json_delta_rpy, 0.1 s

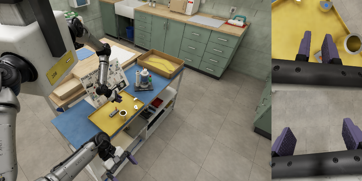R 472 -313 324, 75 -34 -57, -41 -91 0, 94. L 265 267 122, 68 24 -70, 33 -95 0, 24. Base. Camera 552 -516 1012, -14 71 -69, 98 19 0

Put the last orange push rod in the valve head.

{"left": {"position": {"x": -5.1, "y": -11.0, "z": -5.5}, "rotation": {"roll": 0.1, "pitch": 0.2, "yaw": -0.9}}}
